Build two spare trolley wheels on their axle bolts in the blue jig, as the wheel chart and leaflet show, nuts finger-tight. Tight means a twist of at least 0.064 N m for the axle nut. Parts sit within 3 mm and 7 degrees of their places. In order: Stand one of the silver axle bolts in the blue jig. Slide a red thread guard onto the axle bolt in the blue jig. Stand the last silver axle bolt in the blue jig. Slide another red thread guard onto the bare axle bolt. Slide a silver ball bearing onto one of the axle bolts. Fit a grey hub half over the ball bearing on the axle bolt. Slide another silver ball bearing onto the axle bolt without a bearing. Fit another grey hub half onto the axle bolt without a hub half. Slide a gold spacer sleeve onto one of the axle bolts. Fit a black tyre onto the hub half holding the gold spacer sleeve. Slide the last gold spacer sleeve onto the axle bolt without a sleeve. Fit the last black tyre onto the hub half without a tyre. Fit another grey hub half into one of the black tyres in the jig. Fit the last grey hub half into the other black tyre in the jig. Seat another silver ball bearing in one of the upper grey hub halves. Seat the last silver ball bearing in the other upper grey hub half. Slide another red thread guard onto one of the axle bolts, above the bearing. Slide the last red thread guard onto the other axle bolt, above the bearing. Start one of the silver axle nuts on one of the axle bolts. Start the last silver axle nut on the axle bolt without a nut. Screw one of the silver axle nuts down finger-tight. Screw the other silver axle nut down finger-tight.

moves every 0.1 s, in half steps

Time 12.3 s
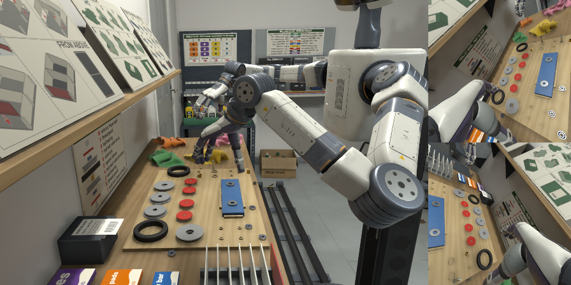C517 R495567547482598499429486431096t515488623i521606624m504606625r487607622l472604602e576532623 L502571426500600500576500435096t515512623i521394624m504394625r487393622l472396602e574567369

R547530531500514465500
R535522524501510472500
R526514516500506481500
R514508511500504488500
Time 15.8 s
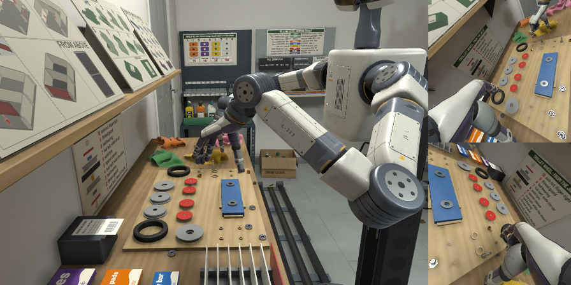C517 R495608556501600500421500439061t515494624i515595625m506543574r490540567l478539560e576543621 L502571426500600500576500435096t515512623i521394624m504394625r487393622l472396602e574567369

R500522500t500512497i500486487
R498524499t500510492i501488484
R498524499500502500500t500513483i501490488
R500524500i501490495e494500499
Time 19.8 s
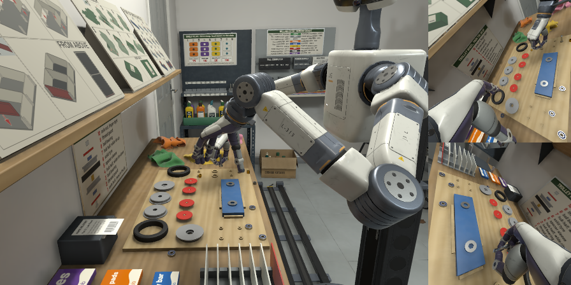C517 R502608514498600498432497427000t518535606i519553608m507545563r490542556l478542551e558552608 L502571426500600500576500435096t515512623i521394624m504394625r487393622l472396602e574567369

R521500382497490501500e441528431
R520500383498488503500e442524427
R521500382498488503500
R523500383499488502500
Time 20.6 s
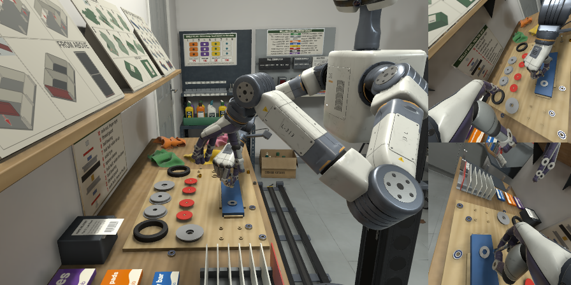C517 R509610472497600496443495418000t518535606i519553608m507545563r489543556l478542551e539562577 L502571426500600500576500435096t515512623i521394624m504394625r487393622l472396602e574567369

R505556473499492502500e504524479
R502550492e507518493
R500534500
hold
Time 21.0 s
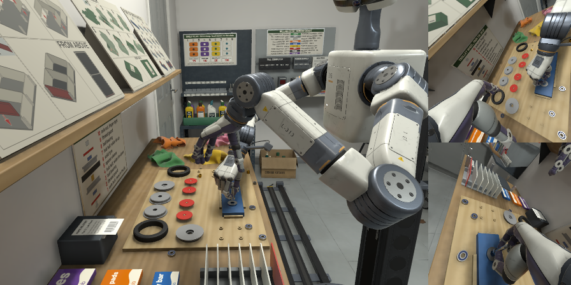C517 R510618470497600495446494416000t518535606i519553608m507545563r489543556l478542551e540566574 L502571426500600500576500435096t515512623i521394624m504394625r487393622l472396602e574567369

R500504500499500502500
hold
hold
hold
hold
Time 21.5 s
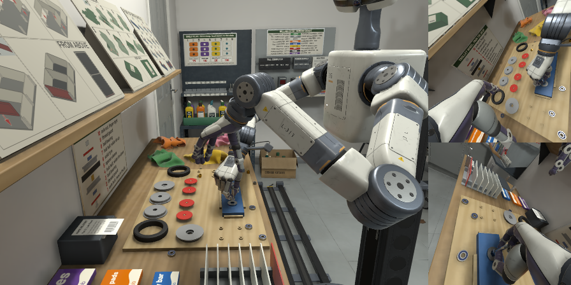C517 R510619470496600494446493416000t518535606i519553608m507545563r489543556l478542551e541567574 L502571426500600500576500435096t515512623i521394624m504394625r487393622l472396602e574567369

R499502502
R497506501498500499500
R497510501
R500512500
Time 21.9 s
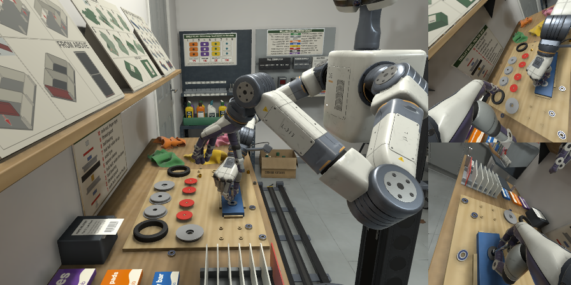C517 R509620470497600494446493416000t518535606i519553608m507545563r489543556l478542551e541567574 L502571426500600500576500435096t515512623i521394624m504394625r487393622l472396602e574567369

R500510500
R500508500
R501506498500494500500
R501504498500490500500
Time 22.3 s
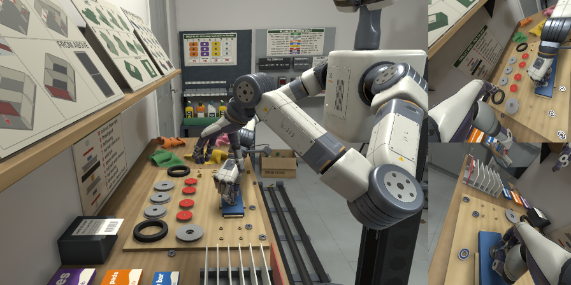C517 R510622470497600494448493415000t518535606i519553608m507545563r489543556l478542551e541568574 L502571426500600500576500435096t515512623i521394624m504394625r487393622l472396602e574567369

R500502500500502500500t500506498
R499500502500516500500
R502500501
R502500501500502500500
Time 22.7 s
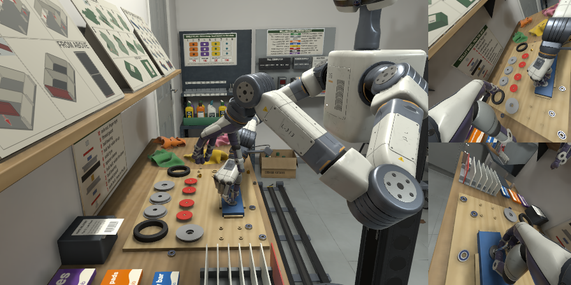C517 R510622470497600494443493418000t517535606i519552608m507545563r489543556l478542551e542569574 L502571426500600500576500435096t515512623i521394624m504394625r487393622l472396602e574567369

R499500502500488500500
R496500502500482500500
R496500500500496500500
R498500499500512500500
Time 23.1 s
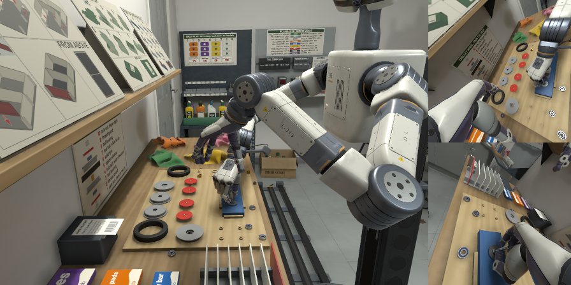C517 R509622470497600494447493415000t517535606i519552608m507545563r489543556l478542551e541567575 L502571426500600500576500435096t515512623i521394624m504394625r487393622l472396602e574567369

R502502497500516500500
hold
R502502497500490500500
R503500499500480500500
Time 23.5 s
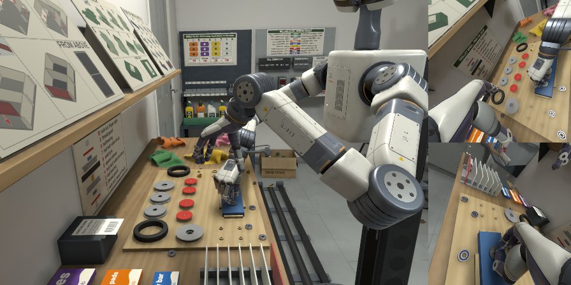C517 R510622470497600494446493416000t517535606i519552608m507545563r489543556l478542551e542569574 L502571426500600500576500435096t515512623i521394624m504394625r487393622l472396602e574567369

R502500501500492500500
R500502504500510500500e503502502
R501502503500516500500
R499502502500512500500
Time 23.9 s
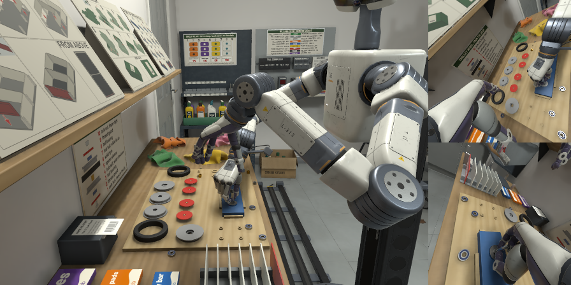C517 R510622470496600494443493418000t517535606i519553608m507545563r489543556l478542551e542568574 L502571426500600500576500435096t515512623i521394624m504394625r487393622l472396602e574567369

R500502500500494500500
R500502500500482500500
R500502500500488500500
R500504500500502500500
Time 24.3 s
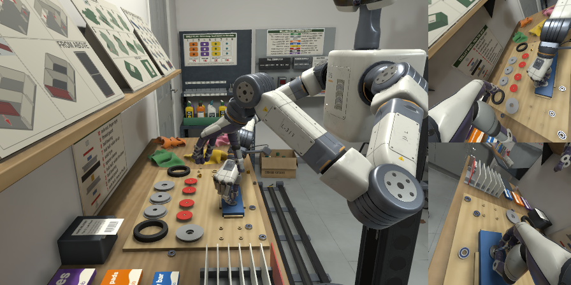C517 R509622470497600494449493414000t517535606i519552608m507545563r489543556l478542551e541567574 L502571426500600500576500435096t515512623i521394624m504394625r487393622l472396602e574567369

R500504500500508500500
hold
hold
hold
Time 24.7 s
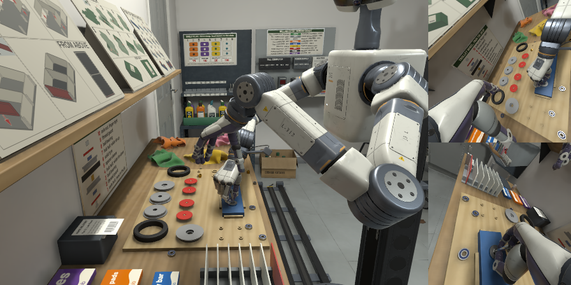C517 R509622470497600494446493416000t517535606i519552608m507545563r489543556l478542551e542568574 L502571426500600500576500435096t515512623i521394624m504394625r487393622l472396602e574567369

L495506509
Rt501504498i501495497 L489512519
R500504500500504500500t500501499i500498499 L479524534
R500504500500508500500t500499500i500501500 L470534549500498500500
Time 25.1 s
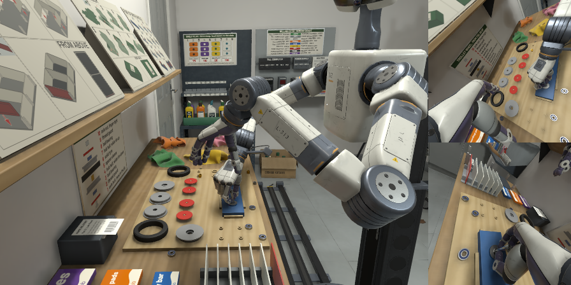C517 R509623470497600494445493417000t517535606i519553608m507545563r489543556l478542551e542568574 L500574430500600500576500435096t515512623i521394624m504394625r487393622l472396602e572568371

Rt500496500i500503500 L459546566
R500498500t500499500i500501500 L453552577
R500484500t500498500i500502500 L452556583499498502500
R501472503t499492500i498512499m500499503r500499502l500499502 L450556585
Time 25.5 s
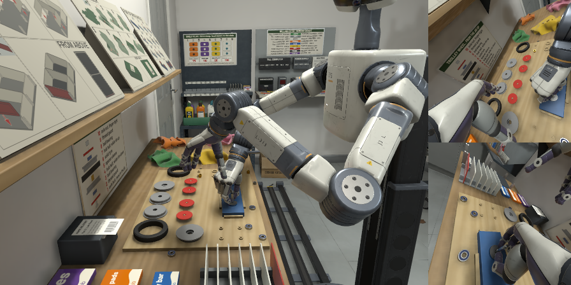C517 R510621470496600494443493418004t517532606i519556608m507545563r489543556l478542551e542569574 L491584445500600500577499436096t515512623i521394624m504394625r487393622l472396602e564574381

R500454507500502500500t498481504i497523499m500500506r500499504l500499503 L450556585
R502440515501506498500t499485502m500500506r501497505l501498506 L450556585500498500500
R505432531501508498500t500492500m500500506r500499506l501499503e493464531 L449558586
R509438550502510497500m500499505l501498503 L450558585
